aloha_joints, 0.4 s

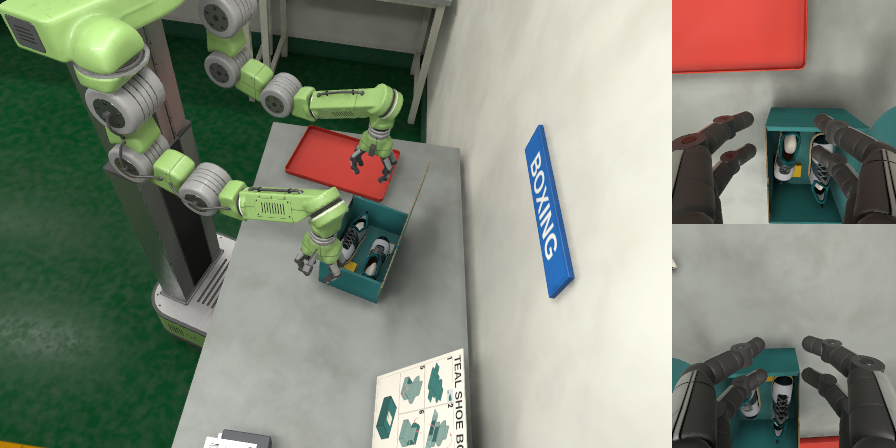R joints -1 -7 69 50 61 -149 -118, 519 -182 1007, -1 -1 -100, -100 0 1, 36, tips 18 -26 147, 18 26 147, -18 26 147, -18 -26 147. L joints -1 -7 69 51 62 -150 -118, 520 197 1004, 0 -1 -100, 100 0 0, 59, tips 18 37 147, 18 -38 147, -18 -37 147, -18 37 146. Torso joints 797. Base. Camera 720 -744 2014, -17 57 -80, 92 38 7
[-0.013, -0.114, 1.199, 0.891, 1.076, -2.610, -2.053, 0.47, 0.018, 0.037, 0.147, 0.018, -0.038, 0.147, -0.018, -0.037, 0.147, -0.018, 0.037, 0.146, -0.022, -0.118, 1.212, 0.876, 1.069, -2.606, -2.054, 0.28, 0.018, -0.026, 0.147, 0.018, 0.026, 0.147, -0.018, 0.026, 0.147, -0.018, -0.026, 0.147, 0.797, 0.000, 0.000, 0.000]

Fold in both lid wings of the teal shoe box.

[-0.024, -0.103, 1.193, 0.883, 1.069, -2.608, -2.045, 0.46, 0.018, 0.037, 0.147, 0.018, -0.037, 0.147, -0.018, -0.037, 0.147, -0.018, 0.038, 0.147, -0.010, -0.107, 1.199, 0.874, 1.069, -2.601, -2.068, 0.29, 0.018, -0.026, 0.147, 0.018, 0.026, 0.147, -0.018, 0.026, 0.147, -0.018, -0.026, 0.147, 0.797, -0.012, 0.028, 0.003]
